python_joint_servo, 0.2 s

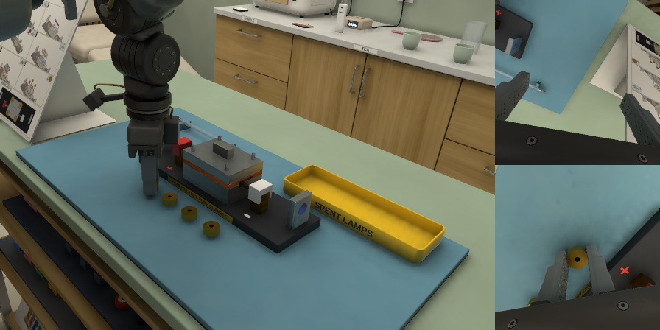R joints 105 13 -124 98 -57 11 -130, 525 -134 880, 0 0 -100, 83 55 0, 23. L joints 121 -7 -128 54 -76 48 146, 627 70 1098, 0 0 -100, 0 100 0, 110. Torso joints 713. Camera 50 -554 1258, 78 40 -48, 49 -87 7
right.servo_j([1.840, 0.228, -2.172, 1.714, -1.003, 0.188, -2.266])
right.gripper.move(0.023)
left.servo_j([2.107, -0.121, -2.229, 0.939, -1.319, 0.845, 2.557])
left.gripper.move(0.110)
torso.move(0.713)

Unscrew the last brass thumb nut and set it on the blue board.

right.servo_j([1.838, 0.228, -2.173, 1.713, -1.002, 0.186, -2.267])
right.gripper.move(0.014)
